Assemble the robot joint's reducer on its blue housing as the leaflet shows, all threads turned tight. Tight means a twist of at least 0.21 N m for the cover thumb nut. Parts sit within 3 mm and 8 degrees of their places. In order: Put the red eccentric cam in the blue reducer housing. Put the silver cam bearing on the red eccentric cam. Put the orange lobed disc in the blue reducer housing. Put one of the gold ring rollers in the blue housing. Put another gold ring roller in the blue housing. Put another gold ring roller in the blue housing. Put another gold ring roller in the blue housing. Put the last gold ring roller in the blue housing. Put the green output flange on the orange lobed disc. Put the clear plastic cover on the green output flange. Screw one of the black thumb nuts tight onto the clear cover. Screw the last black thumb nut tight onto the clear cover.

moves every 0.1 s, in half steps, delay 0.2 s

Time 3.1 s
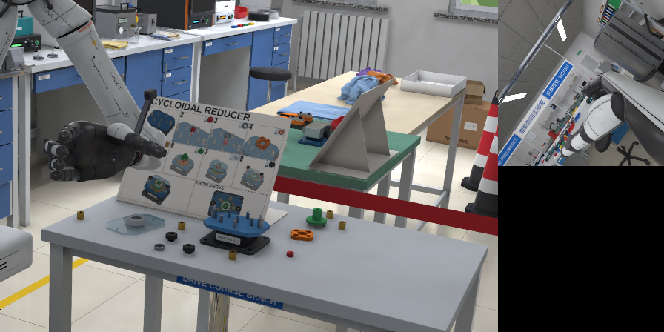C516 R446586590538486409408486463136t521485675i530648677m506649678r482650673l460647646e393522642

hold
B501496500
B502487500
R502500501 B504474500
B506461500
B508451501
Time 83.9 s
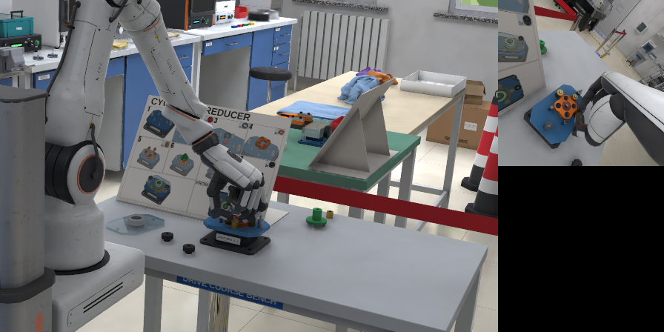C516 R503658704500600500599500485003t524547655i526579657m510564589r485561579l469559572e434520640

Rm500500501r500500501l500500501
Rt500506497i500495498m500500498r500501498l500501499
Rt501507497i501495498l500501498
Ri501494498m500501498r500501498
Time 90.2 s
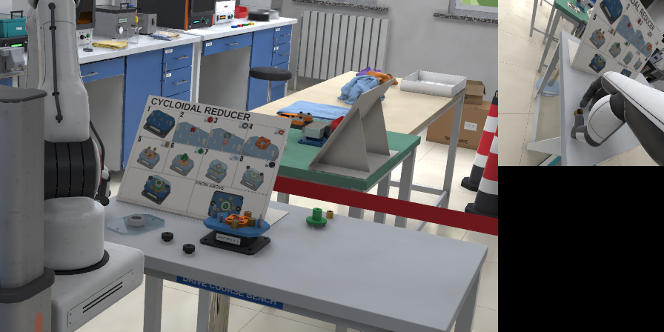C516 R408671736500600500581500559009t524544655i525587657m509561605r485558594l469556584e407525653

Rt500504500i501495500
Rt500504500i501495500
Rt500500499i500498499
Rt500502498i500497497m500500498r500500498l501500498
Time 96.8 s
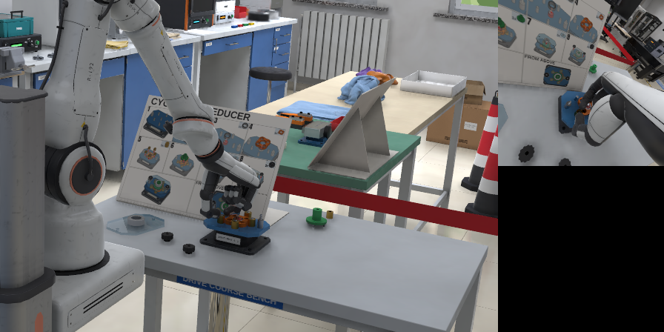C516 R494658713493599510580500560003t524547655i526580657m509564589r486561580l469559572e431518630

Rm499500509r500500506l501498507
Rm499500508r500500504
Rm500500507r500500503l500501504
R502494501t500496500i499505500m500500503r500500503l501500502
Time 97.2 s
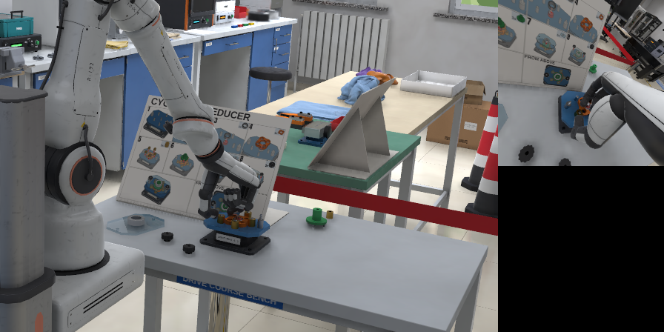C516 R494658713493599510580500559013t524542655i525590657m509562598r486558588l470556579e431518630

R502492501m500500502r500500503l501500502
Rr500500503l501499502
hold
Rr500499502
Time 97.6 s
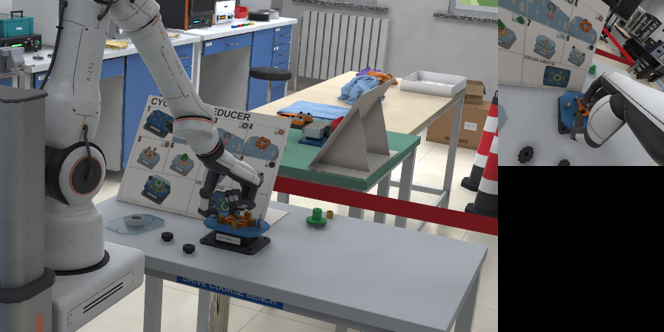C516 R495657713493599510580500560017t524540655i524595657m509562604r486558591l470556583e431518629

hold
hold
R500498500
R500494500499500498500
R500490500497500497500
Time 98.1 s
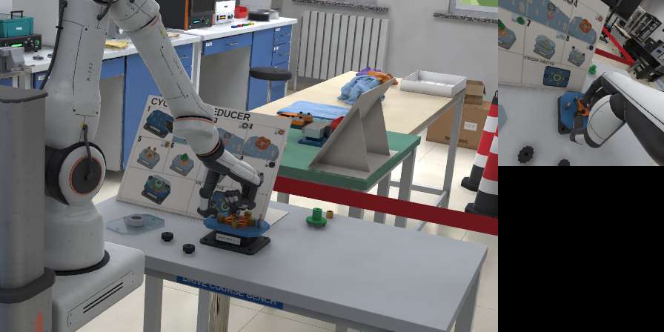C516 R495657713493599510580500560019t524538655i524596657m509562605r486557594l470555585e431518629

R500488500497500497500
R502488501494498498500
R507482504492496498500
R512476508490496497500
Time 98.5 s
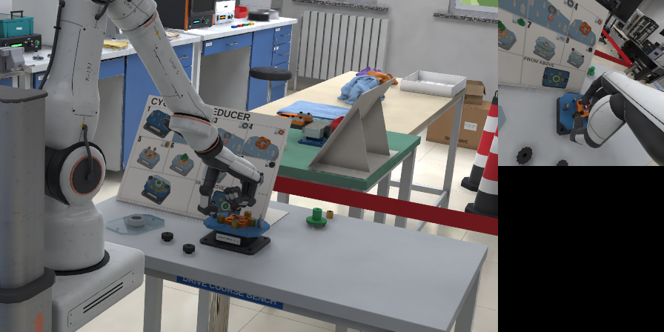C516 R495655713496600509580498560019t524538655i524596657m509562605r486557594l470555585e429517628

R518474511490494497500
R533472522491490495500
R548476528493488496500
R554484530497488497500
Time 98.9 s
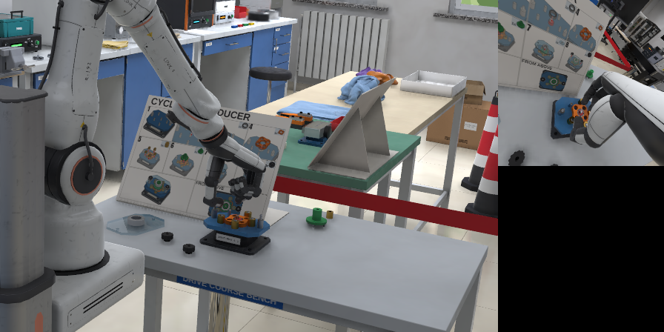C516 R498651714498600504579499562019t524538655i524596657m509562605r486557594l470555585e429517628

R551490527501488498500
R549494524500488500500
R549494524500488500500
R552496527502486499500
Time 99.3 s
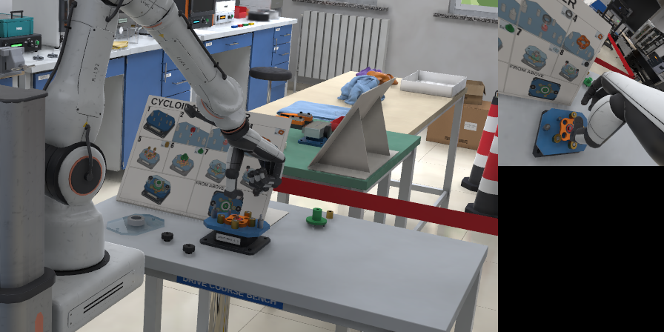C516 R510647722500600500572500569019t524538655i524596657m509562605r486557594l470555585e435519633

R560500532502484499500
R567504536502484499500
R578508547502480499500
R587514558502476499500
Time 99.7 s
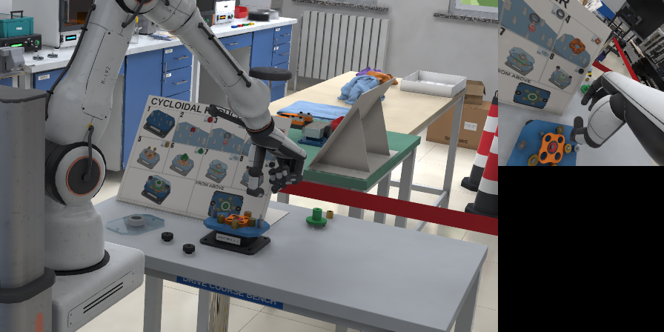C516 R521647727499600500565501576019t524538655i524596657m509562605r486557594l470555585e444522640

R591518568502474499500
R589518575502472499500
R580518577503472497500
R568522574505472497500
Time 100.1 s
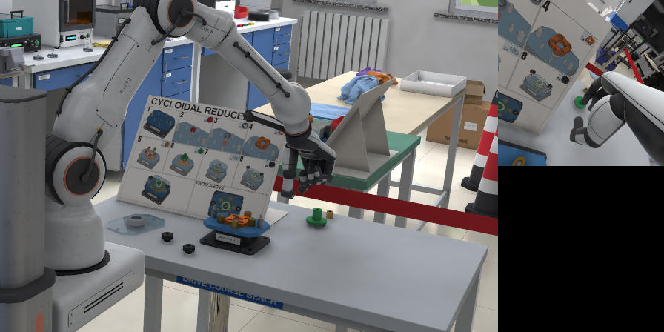C516 R542651742499600499549502587019t524538655i524596657m509562605r486557594l470555585e460533651

R557524570505474497500
R550526564505478497500
R543526560504482499500
R537528552504484499500
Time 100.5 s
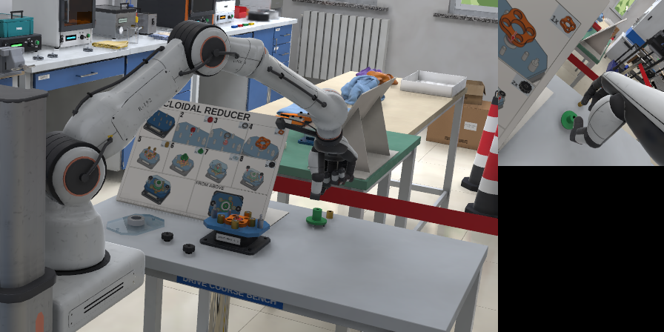C516 R557656758499600499529501596019t524538655i524596657m509562605r486557594l470555585e476552663

R531534544503486497500
R522534531503488497500
R512532518
R505524505502498499500
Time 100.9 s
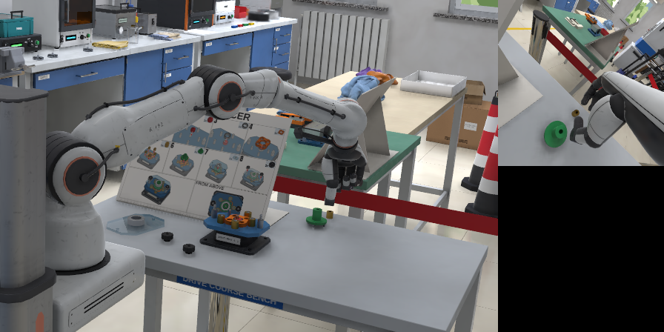C516 R565663769500600499517501599019t524538655i524596657m509562605r486557594l470555585e486575671

R501510502
hold
hold
hold
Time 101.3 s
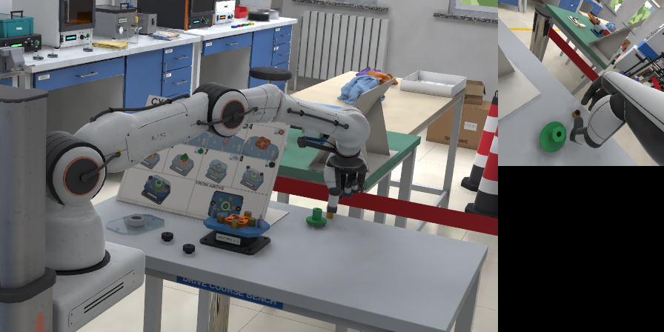C516 R567668771500600500515500599019t524538655i524596657m509562605r486557594l470555585e488585673

hold
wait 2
R497496497
hold
hold
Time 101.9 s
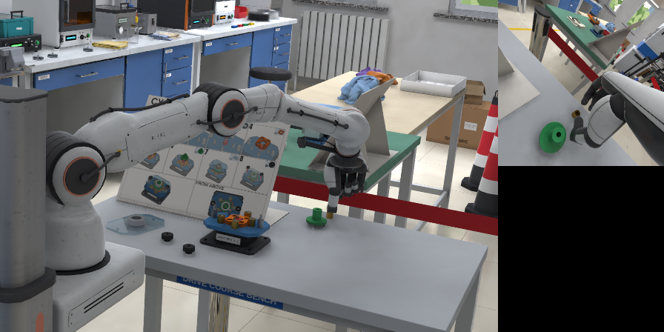C516 R567667771500600500515500599019t524538655i524596657m509562605r486557594l470555585e488584672

R496498499
hold
R496500499t500502500i500497500
R497508497t500505500i501494500
R497516497
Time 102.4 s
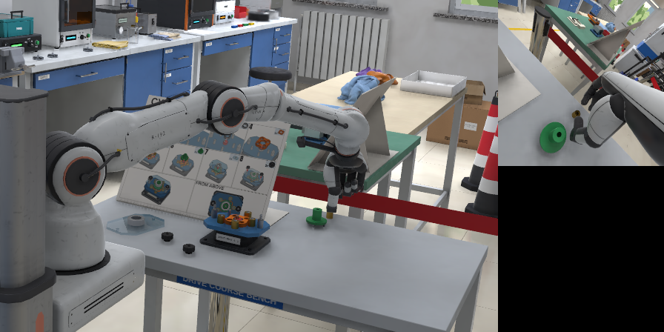C516 R566667771500600500515500599019t524538655i524596657m509562605r486557594l470555585e488584672

R497514497i501494500
Ri500494500
Rt500501500i500494500
Rt500502499i501494499
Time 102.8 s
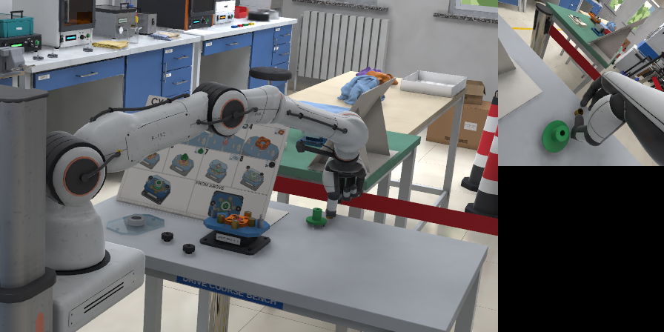C516 R566670771500600500515500599011t524543655i525589657m509562605r486557594l470555585e488584673

Rt500504499i501494499
R498498499t500504500i501494500
Rt500504500i500495500
Rt500504500i500499500
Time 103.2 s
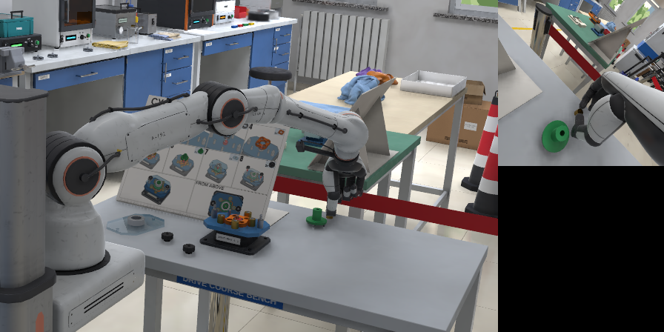C516 R566670771500600500515500599005t524546654i526582657m509562605r486557594l470555585e488584672

Rt500500499i500498499
Rt501502498i501496498m500500498r500500498l500500498
Rt501504498i501494497m500500495r500500496l501500496
Rt501506498r500500496
R499494498t501507497i501494497m500500495r500500496l501501496
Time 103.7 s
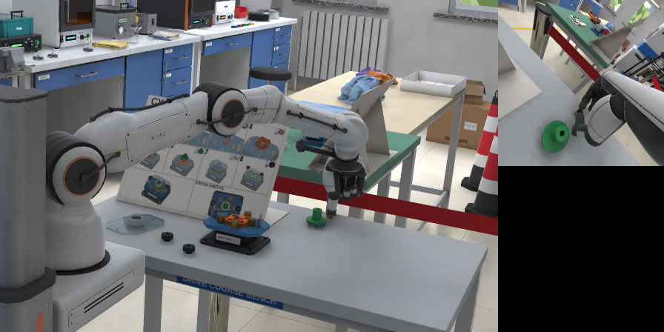C516 R566670771500600500515500599002t524547655i526580657m509562605r486557594l470555584e488584673

R495470495m500500496r500500496l501501496
R493440490m500500496r500500496
R482428474m500500496r500501496l500501497
R470438454m500500496r500501496l500501497
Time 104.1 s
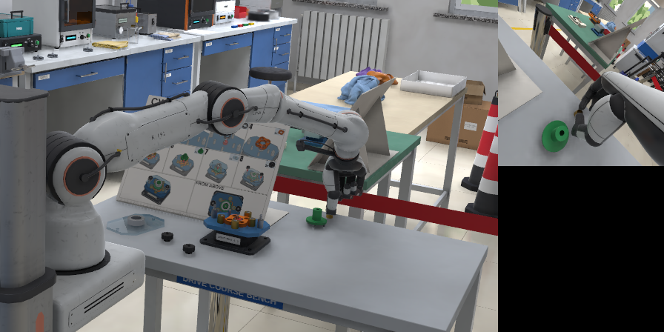C516 R566668770500600500515500599002t525547655i526579657m509562598r486557588l470556579e488582672

R462446443m500500496r500501496l500501497
R457460434m500500496r499501496l500501497
R451478424
R446488414m500501497r499502498l500501498
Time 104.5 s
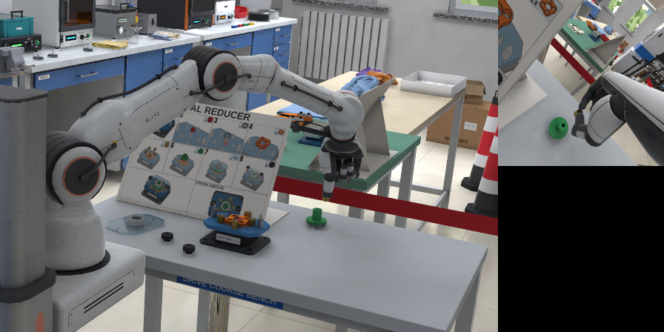C516 R561654762501600501515499599002t525547655i526579657m509562593r486558583l470557575e482562666

R436486403
R428486396
R420486400497496503500m500501499r500502499l500501500
R410486408497494503500
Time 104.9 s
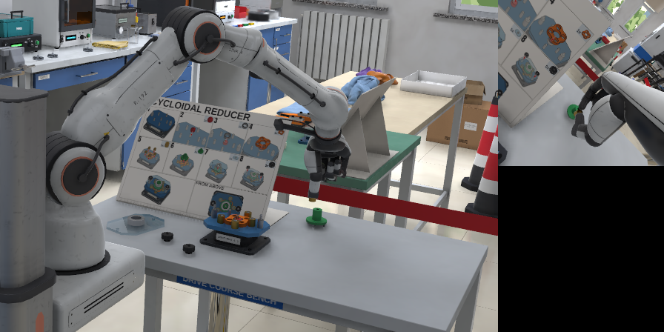C516 R551651747501600501515498599002t525547655i526579657m509563590r486559580l469559573e472542654

R397486425497492503500
R386488447497488503500
R379490478497484503500
R384494500497482503500
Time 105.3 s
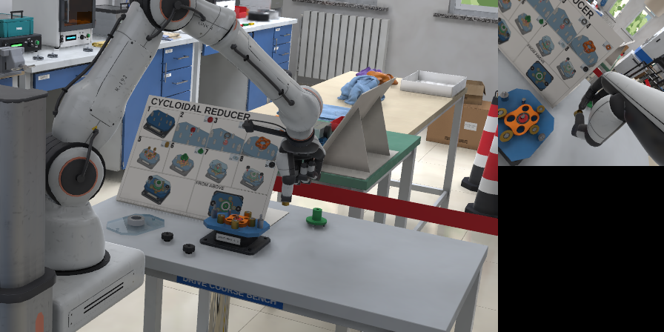C516 R530648724502600502512498599003t525547655i526579657m509564588r486561579l468560572e457528642

R400504509497484503500
R423516509497488503500
R457524506499492504500
R480524505t500506498i500495498
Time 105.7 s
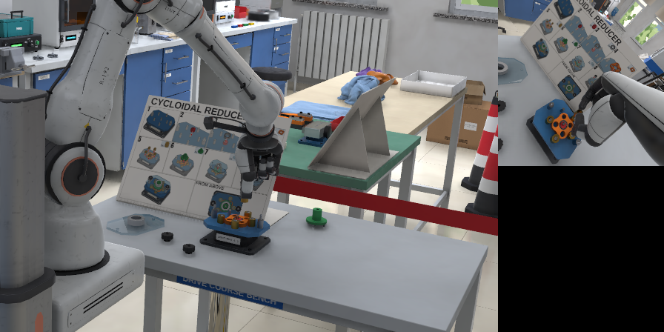C516 R508646722502600501502498600003t525547655i526579657m509564588r486561579l468560572e444521636

hold
R498502499t500504499i500497499m500500501
Rm500499503r500499502l501499502
Rm500499504r500499503l501498503
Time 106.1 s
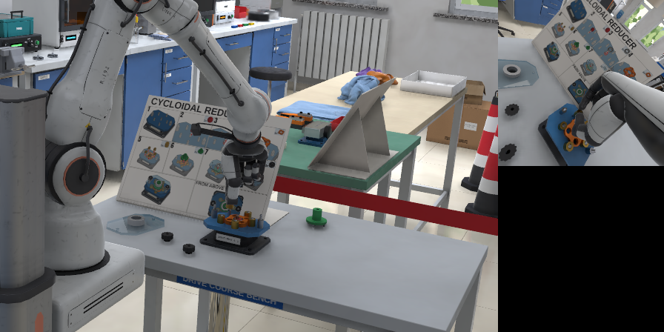C516 R499651723501600501498499600003t524547655i526579657m509564588r486561580l468560572e444522638

Rm500499504r500499503
Rm500500503r500499502l501499502
hold
hold
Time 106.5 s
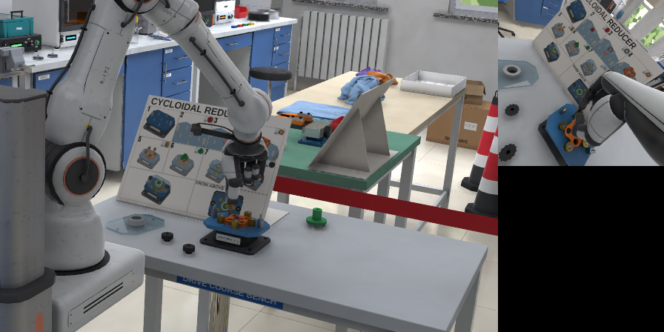C516 R499651723500600501498499600002t524548655i526580657m509563592r486560582l469558575e444522638

R498500499
R498502501
R499504502
R500504500
R499506498
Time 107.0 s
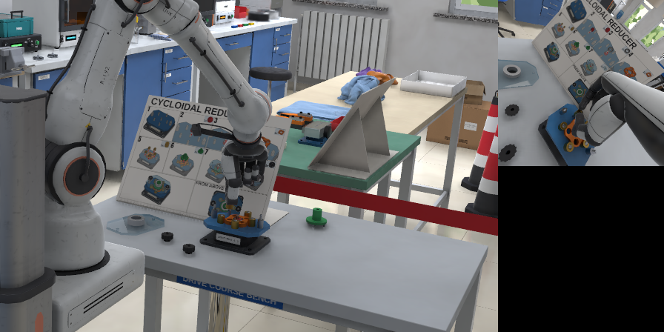C516 R499652723500600501498499600002t524548655i526580657m509563594r486559584l469557576e445522638

R499508498
R501512498
R501516498
R498516499
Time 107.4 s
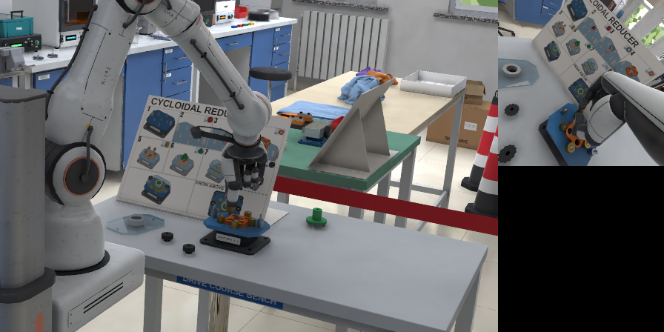C516 R499653723500600501498499600002t524548655i526580657m509563594r486559584l469557576e445522639

R498514499
R499510498
R499506498
hold
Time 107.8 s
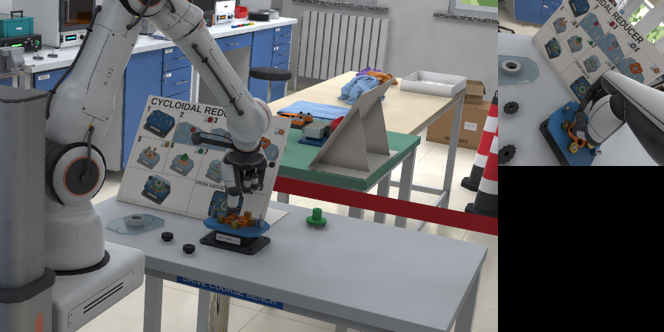C516 R499657723500600501498499600002t524548655i526580657m509563594r486559584l469557576e447523640

Rt501504498i501496498
Ri501495498r500501499
Rt501505498m500500498r500501498l500501498
Rt501506497i501494497m500501497r500501497
Rm500501496r499501497l500501498
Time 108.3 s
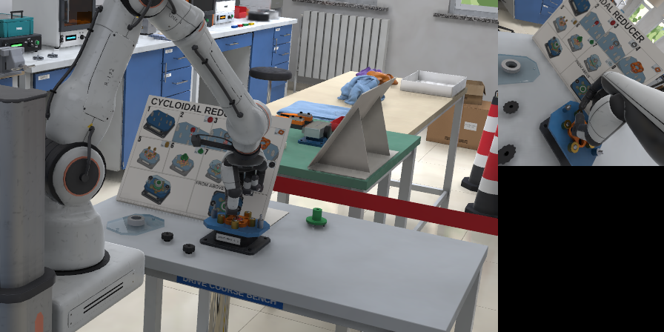C516 R499658723500600501498499600002t524548655i526580657m509563594r486559583l469558576e448524641

Rt501507497i501493497l500501498
hold
Rt501505498i501495498r500501499
R498498499t500502499i500498499r501500500l500500501
Rt500499500i500501500m500500501r500500501
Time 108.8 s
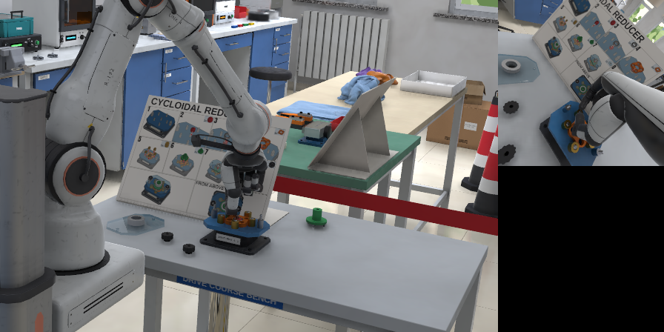C516 R499658723500600501498499600003t524548655i526580657m509564590r485560580l468559572e448524641

Rt500498500
Rt500497500i500503500
R501496498t500497500i500503500
Rt500495500i499508500m500499503r500499502l501498503
Ri499509499m500499508r500498506l501499503
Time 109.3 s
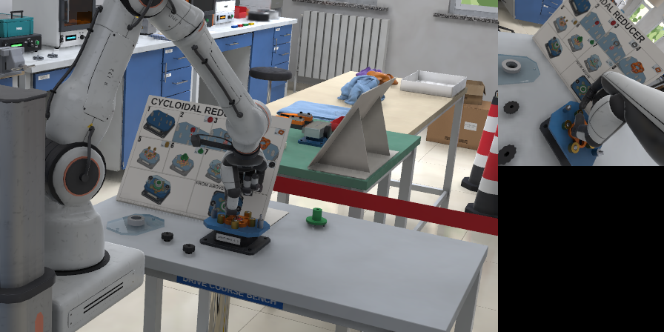C516 R499658723500600501498499600005t524546655i526581657m509564590r486560581l468559573e448524641

Rt500498500i499507499m500498510r500499506l502497508
Rt500501500m500499510r500499506l501498506
Rm500499507r500501505l500500504
Rm500500503r500500503l500500503
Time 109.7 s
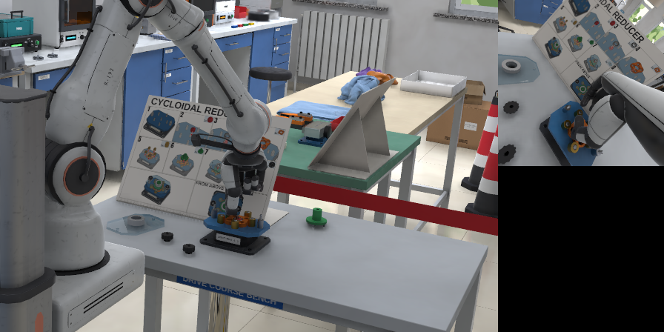C516 R499657723500600501498499600013t524542655i525591656m509562599r486559587l469556579e447523640

Ri500499500m500500502r500500503
R498486499t500494500i499505500
R499462498t500490501i499509500r500499502l501499501
R507446496500508500500i499508500
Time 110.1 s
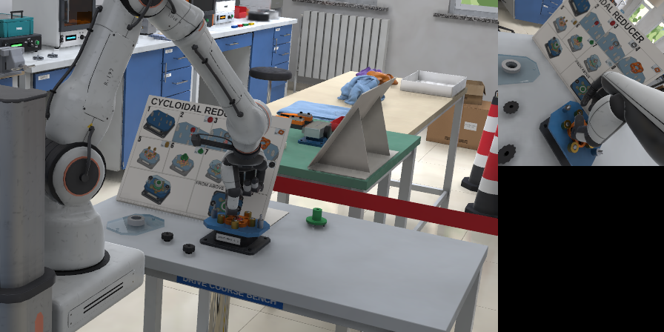C516 R499657723500600501498499600012t524543655i525591656m509561604r486559591l469556583e448523640

R523448492500518500500t500495500r500499501l501500501
R541464489500528500500r500499501
R554482486500538500500
R556494487498542501500
